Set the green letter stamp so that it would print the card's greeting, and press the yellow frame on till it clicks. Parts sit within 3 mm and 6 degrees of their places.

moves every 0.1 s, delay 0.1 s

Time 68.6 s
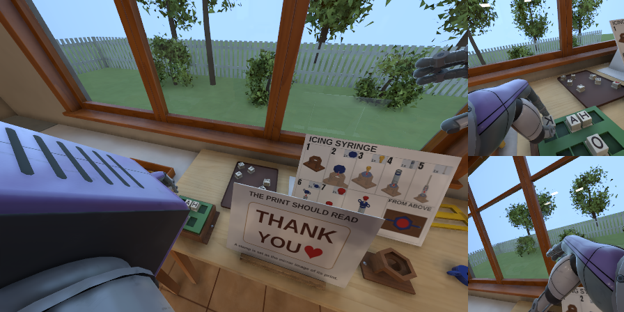C540 R566517301426552543529467590096t515488623i521606624m504606625r487607622e608559213 L445616331547588499470515406009t515470624i515438626m507455563r490457556e399578238

L500506500
L500505500
L500505500
L500505499
L501504498
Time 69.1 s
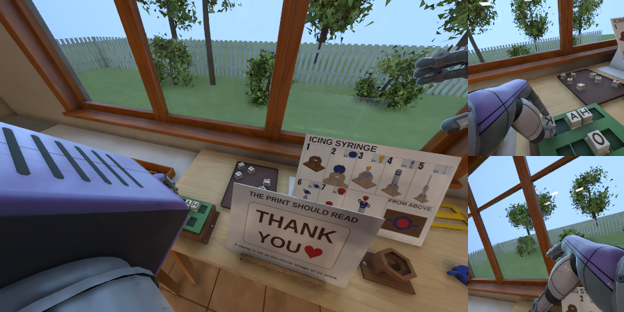C540 R566517301426552543529467590096t515488623i521606624m504606625r487607622e608559213 L445618331547588498470514406009t515470624i515438626m507455563r490457556e399579238

L501501498
L502500497
L502500497499500499500
L500502499494500496500
L498504503489500493500
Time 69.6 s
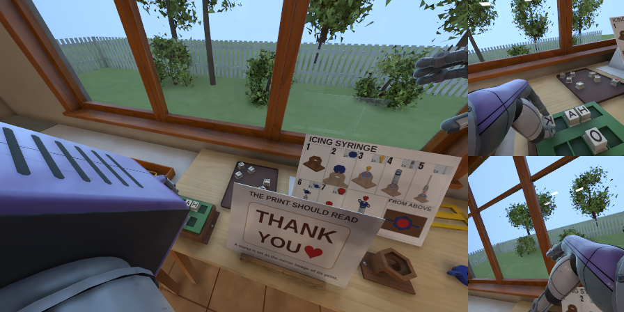C540 R566517301426552543529467590096t515488623i521606624m504606625r487607622e608559213 L445619330548588498470514406009t515470624i515438626m507455563r490457556e400580236

L497506505487500491500
L497506505487500491500
L498504504491500494500
L500502502496500498500
L500501501
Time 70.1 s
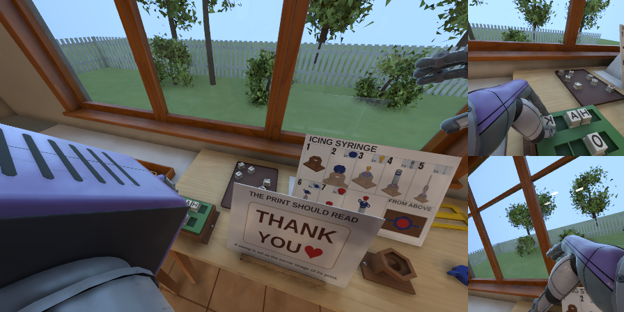C540 R566517301426552543529467590096t515488623i521606624m504606625r487607622e608559213 L444621332559579482471500404008t515470624i515438626m507455563r490457556e398579244

hold
hold
Lt503475491i504525490
Lt501490497i502510497
L501501500t499500500i497500500
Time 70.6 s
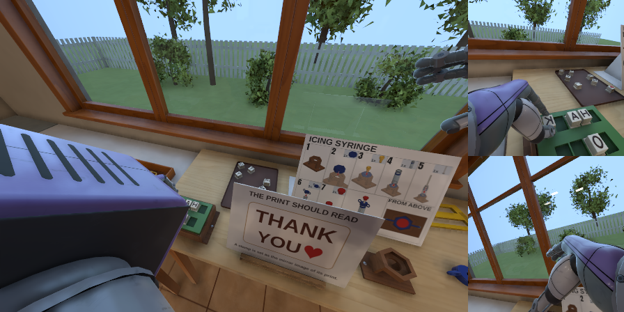C540 R566517301426552543529467590096t515488623i521606624m504606625r487607622e608559213 L444621332559579482471499404009t516470624i518438626m507455563r490457556e397579245

Lt498501500i494499500
Lt500501500i498499500
Lt500502499i499498499
Lt500504500i500495499m500500501r500500501
Lt500506500i500493499m500501505r500502505
